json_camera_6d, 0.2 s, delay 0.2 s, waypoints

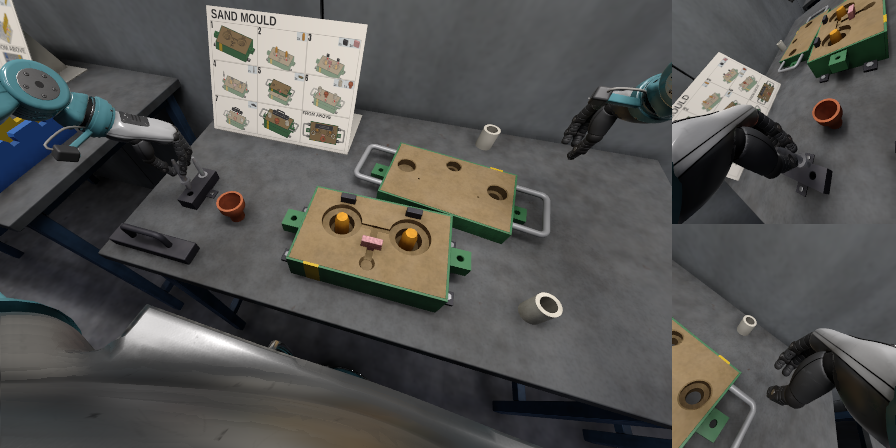R 468 -154 525, -1 54 84, 41 -76 50, 27, tips 15 26 125, 24 68 126, 6 68 125. L -338 -118 568, 0 55 84, -84 45 -30, 3, tips 15 -36 124, 24 -53 125, 7 -55 126. Base. Camera 526, 0 -55 -84
{"right": {"position": [0.468, -0.154, 0.525], "rotation": [-0.912, -0.347, 0.219, 0.410, -0.764, 0.498], "gripper": 0.027, "thumb": [0.015, 0.026, 0.125], "index": [0.024, 0.068, 0.126], "middle": [0.006, 0.068, 0.125]}, "left": {"position": [-0.338, -0.118, 0.568], "rotation": [0.541, 0.703, -0.461, -0.841, 0.453, -0.296], "gripper": 0.003, "thumb": [0.015, -0.036, 0.124], "index": [0.024, -0.053, 0.125], "middle": [0.007, -0.055, 0.126]}, "base": [0.000, 0.000, 0.000]}

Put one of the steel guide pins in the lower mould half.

{"right": {"position": [0.468, -0.154, 0.525], "rotation": [-0.913, -0.343, 0.220, 0.407, -0.764, 0.500], "gripper": 0.027, "thumb": [0.015, 0.026, 0.125], "index": [0.024, 0.068, 0.126], "middle": [0.006, 0.068, 0.125]}, "left": {"position": [-0.248, -0.105, 0.527], "rotation": [0.467, 0.737, -0.488, -0.884, 0.388, -0.261], "gripper": 0.000, "thumb": [0.016, -0.046, 0.121], "index": [0.023, -0.048, 0.124], "middle": [0.006, -0.050, 0.123]}, "base": [0.000, 0.000, 0.000]}
